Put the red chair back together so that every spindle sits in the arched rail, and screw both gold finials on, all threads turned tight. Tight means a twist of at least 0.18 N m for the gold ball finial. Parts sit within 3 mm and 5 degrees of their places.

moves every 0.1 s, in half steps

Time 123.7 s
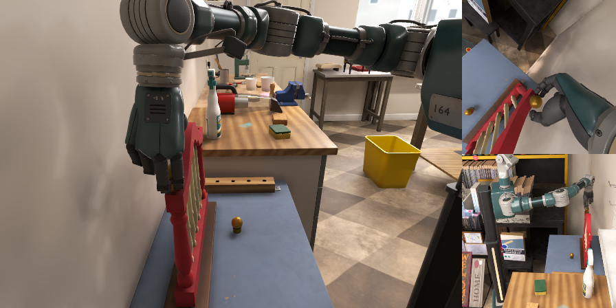C524 R480547351485588545514547413039t515520624i524574625m506574625r490540566l479539560e527497416

R514500502502378500500e500510498
R513500504500380500500e498510500
R509498507502380498500
R508498509502380498500
R506500509502378500500
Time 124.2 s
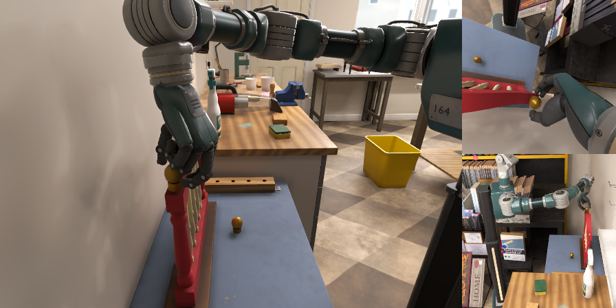C524 R481547351454588514580547462039t515520624i524574625m506574625r490540566l479539560e527499417

R504500510502378500500e500502498
R502500510502380500500e499494496
R499498508502380500500
R497500507502386500500
R499500504502426500500
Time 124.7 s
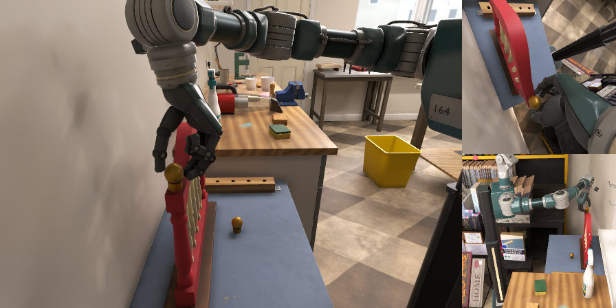C524 R481547352468588464568548556039t515520624i524574625m506574625r490540566l479539560e526499418

R502500500502470500500
R504498497
hold
Rt500502500i500498500m500497500
R502498500500502500500t500505500i500496500m500495500
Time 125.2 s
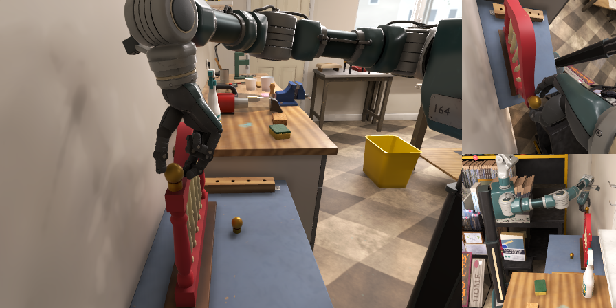C524 R481547352470588463565547560036t515521624i524573625m506572625r490540566l479539560e526499418

R502498500500504500500m500495500
R504498497500504500500t500504500i500496500m500495500
R504500497500504500500t500503500i500496500m500495500
R504500497500506500500t500503500i500496500m500495500
R504500497500510500500t500499500i500501500m500499500
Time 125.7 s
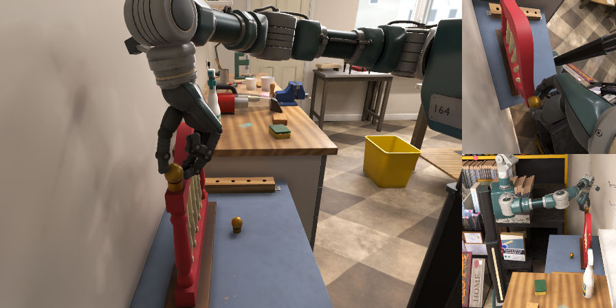C524 R481547352469588464567547557026t515526624i524568625m506566626r490540566l479539560e527500418

R504500497500520500500t500507498i499498499m500497498r500500499l500500499
R505500495500532500500t501516496i499494499m500493497r500500497l501500497
R505500495500556502500t502521494i499491498m499490496e502496498
R507498493498578502500r500500497l501501497
R507500491498600502500t503520494i499490497m499489496r500500497
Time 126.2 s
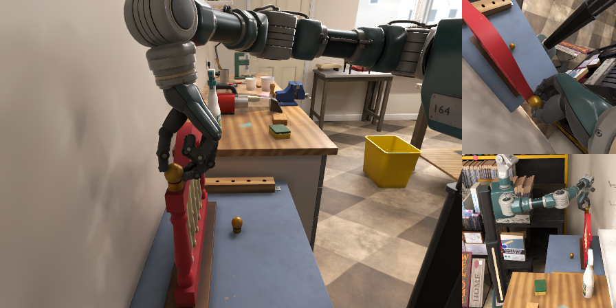C524 R481547351455588482586548520023t514528624i524567625m506565625r490540562l479540556e527499417

R504500489498614500500t503517495i499492498m500491497r500500497l500500498
R502500489498622500500t503515496i499493499m500492498r500500497l500500498e501498494
R500500490498624502500t504517495i498493498m500491497l500500498e501492496
R498500490498624502500t504519494i498491497m500490496r500501497l500501498e501492496
R497500492498624502500t505521494l500501498e501494496
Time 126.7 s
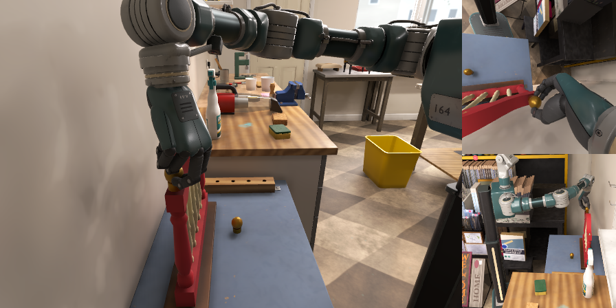C524 R480547350463588530559547434023t514528624i523566625m506565625r490541558l479541553e527499416

R495498495498624502500i499491498l500501498e501492496
R493498497498624502500r500501499
R494498499498624502500
R494498501498624502500e504484497
R495500505498624502500t505519494m500489496r499501499
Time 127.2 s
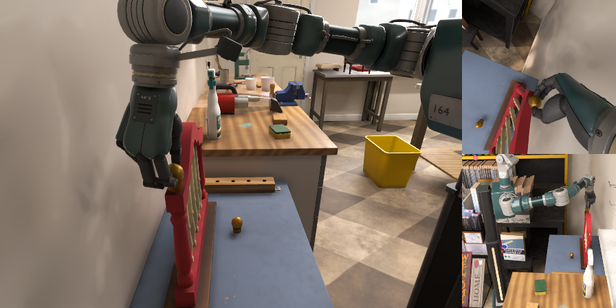C524 R479547350510588546468547418023t514529624i524567625m506566625r490542557l478541551e527496416

R497500507498624502500
R497500509500624500500
R499500508500624500500e503488491
R502500510500624502500i498489497r500501499e503484495
R504498510500624502500e503488495
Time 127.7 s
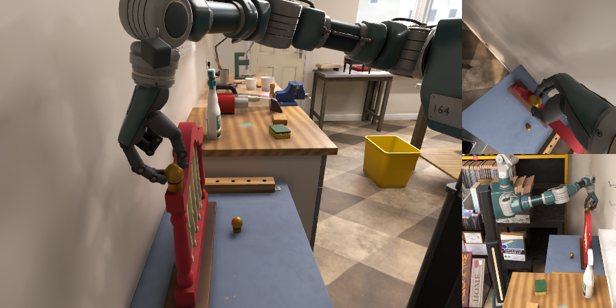C524 R479547351545588511412546491023t515529624i524567625m506566626r490543556l478541551e528492417

R506500509500624500500e503492495
R508500509500624500500e503494495
R509498509500624500500e504494497
R511498506500624500500e503496495
R513498506500624500500e501498496
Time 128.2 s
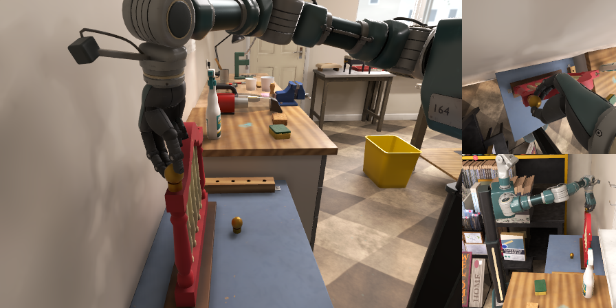C524 R480547352531588464452547574023t515529624i524567625m506566626r490543556l478541551e528490417

R515498504500622500500e502500498
R514498502500624500500e499504494
R514498500500616500500e501502494
R510498498500576500500
R506498499500530500500
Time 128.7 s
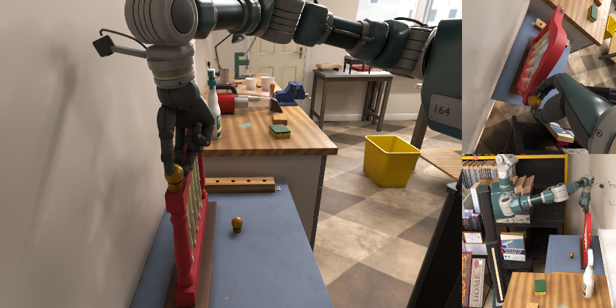C524 R481547352492588453526547584023t516529624i524567625m506566626r490543556l478541551e529489417

R502498500t503516495i499490497m499490496
Rt503518495i498489497m499489496
Rt502511497i499493498m500493497
Rt501504499i500498499m501498499
R502498498500498500500t501500500i500501500m501501500
R502498498500496500500t500499500i500501500m500501500
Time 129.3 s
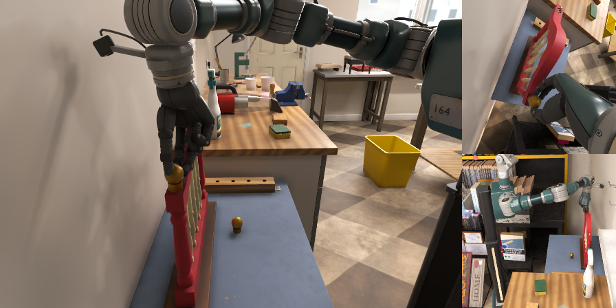C524 R480547352493588453525547585026t515527624i524569625m506567626r490543556l478541551e528489417

R502500500500492500500t500498500i500502500m500502500
R500500500500480500500t500498500i500502500m500502500
R500500500500460500500t500495500i500505500m500506500r500499501l500499501
R498500498502428500500t500494500i500504500m500506500r500499502l501498503
R495498497502398500500i500502500r500498506l501498505e501500496
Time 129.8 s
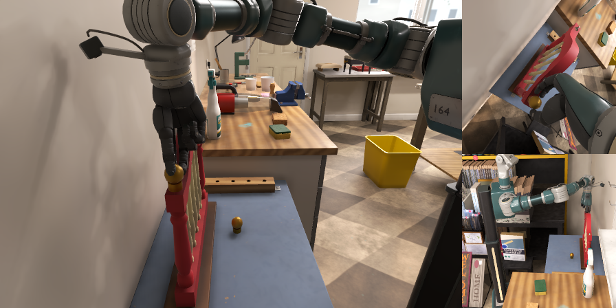C524 R480547352507588453500547588036t515522624i524574625m506573626r490542557l478540552e528490417

R495498493502382500500r500499504
R495498493502380500500m500500499
R496500490502380500500r500498503l500500502
R498500490500378500500r500498503e497506496
R500500488502378500500r500499503l500500502e501504496
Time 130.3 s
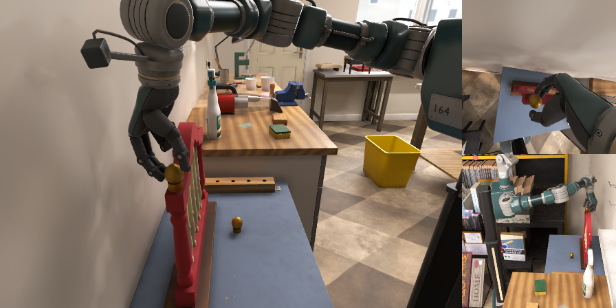C524 R479547351546588487419547535039t515520624i524574625m506574625r490539564l478539557e528491417

R502498488502378500500e499510492
R506498487502378500500r500501502l500500502e497516494
R506500489500380500500e498514498
R509500492500380500500e496514499
R511500492502380500500l501500500e497516496
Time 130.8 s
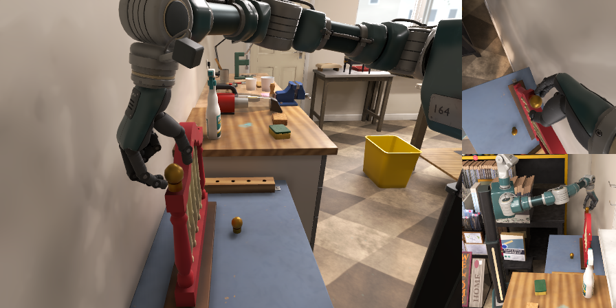C524 R480547351533588534430547446039t515520624i524574625m506574625r490540566l478539559e528493416

R513498494502378500500e497516496
R513500494502378500500e497518494
R514500496502380500500e497518496
R514500500502380500500e498516498
R514500502502378498500e497516494
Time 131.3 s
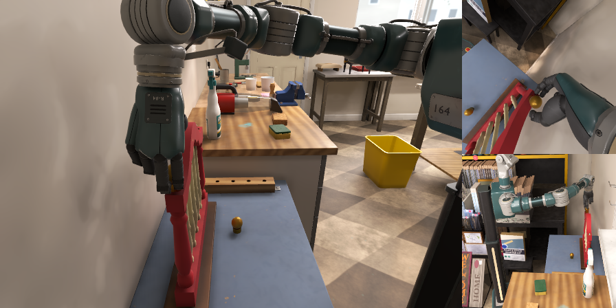C524 R480547350490588546504547412039t515520624i524574625m506574625r490540566l479539559e527497416

R513500504502378498500e500516498
R511500504502380498500e499514494
R509498507502380500500e500510498
R509498507502378500500e500508498
R508500509502378500500e497506496
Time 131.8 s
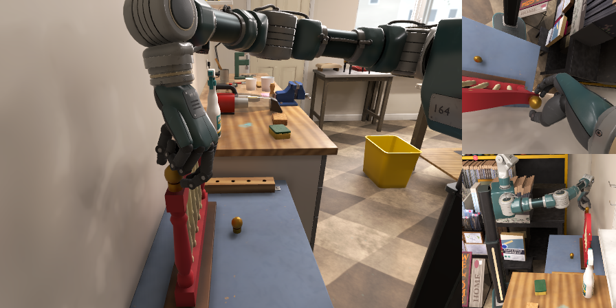C524 R481547351453588508583548471039t515520624i524574625m506574625r490540566l479539559e527499417

R504500510502380498500e499506496
R500500510502380498500e499502494
R497498509502378500500e502496500
R497498507502386500500
R501498504502426500500
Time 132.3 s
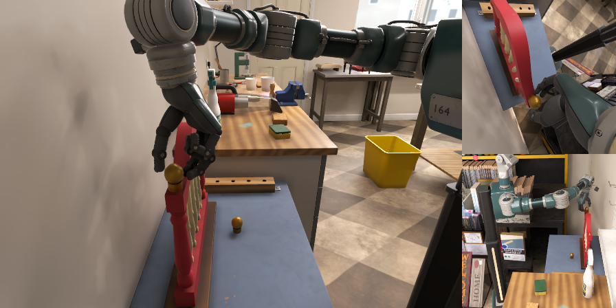C524 R481547352465588467572548551039t515520624i524574625m506574625r490540566l479539559e527499418

hold
hold
hold
Rt500505500i500495500m500496500
R504500497500502500500
R504500497500504500500i500495500m500496500
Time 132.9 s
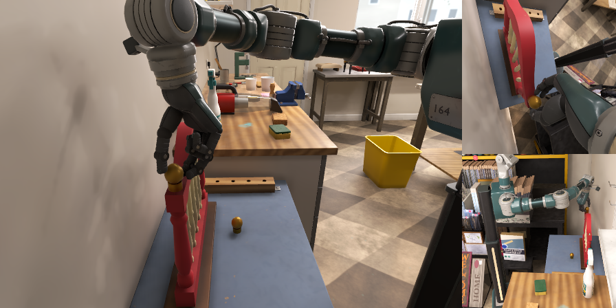C524 R481547352470588463565547559032t515524624i524570625m506571625r490540566l479539559e527499418

R504498499500506500500t500504500i500495500m500496500
R504498499500506500500i500495500m500496500
R504498497500510500500t500504500i499500500m500496500
R504500497500520500500t500499500m500496501
R505500495500532502500t500501500i500498500m500501501
